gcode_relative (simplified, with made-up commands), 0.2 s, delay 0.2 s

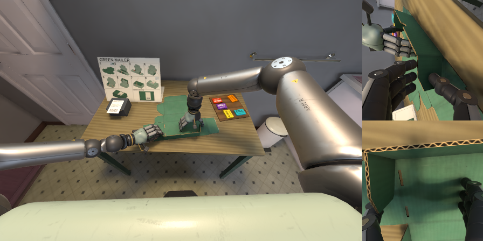R 554 -79 818, 0 1 -100, -11 99 1, 126, tips 0 -73 145, 23 71 147, 0 71 147, -23 71 146. L 482 120 858, 48 -74 -47, -25 39 -88, 19, tips 0 19 145, 23 -18 147, 0 -18 146, -23 -18 146. Base. Camera 123 -1 1460, 60 -2 -80, -3 -100 0

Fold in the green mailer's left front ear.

T1 G91 G1 X0.0 Y0.0 Z0.0 A0.0 B0.0 C0.0 S111.5
T2 G91 G1 X-0.1 Y-24.3 Z1.1 A-0.1 B-0.1 C-7.9 S19.3
